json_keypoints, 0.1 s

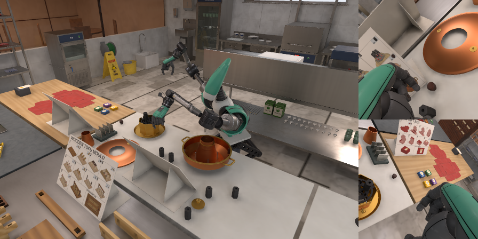R 449 -259 418, 1 0 -100, 97 -25 1, 28, tips 15 17 124, 15 77 125, 7 43 74, -10 40 66, -21 39 60. L 576 129 194, 0 1 -100, -86 -51 0, 30, tips 14 -15 124, 15 -78 125, 7 -43 74, -10 -40 66, -22 -39 60. Base. Camera 696 1481 981, -17 -86 -48, -98 19 0
{"right": {"points": [447.9, -258.8, 537.6, 425.7, -253.1, 417.4, 472.2, -265.3, 417.9], "thumb": [15.1, 16.8, 124.1], "index": [14.8, 76.7, 125.0], "middle": [6.5, 43.2, 73.8], "ring": [-9.9, 40.3, 65.6], "little": [-21.2, 38.9, 59.6]}, "left": {"points": [575.7, 127.9, 314.4, 553.8, 115.9, 194.4, 597.2, 141.3, 194.4], "thumb": [14.5, -15.4, 124.3], "index": [14.8, -77.9, 125.3], "middle": [6.5, -43.3, 73.8], "ring": [-9.9, -40.1, 65.8], "little": [-21.7, -39.1, 59.7]}, "base": [0.0, 0.0, 0.000]}

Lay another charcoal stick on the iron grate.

{"right": {"points": [448.5, -259.7, 537.1, 425.9, -253.8, 416.9, 473.1, -266.2, 417.4], "thumb": [15.2, 17.0, 124.0], "index": [14.8, 76.2, 125.0], "middle": [6.5, 43.2, 73.9], "ring": [-9.9, 40.4, 65.4], "little": [-20.9, 39.0, 58.7]}, "left": {"points": [575.9, 137.3, 304.0, 554.1, 124.9, 184.0, 597.1, 151.1, 184.0], "thumb": [14.5, -15.0, 124.3], "index": [14.8, -77.8, 125.3], "middle": [6.6, -43.5, 73.6], "little": [-21.5, -39.1, 59.8]}}
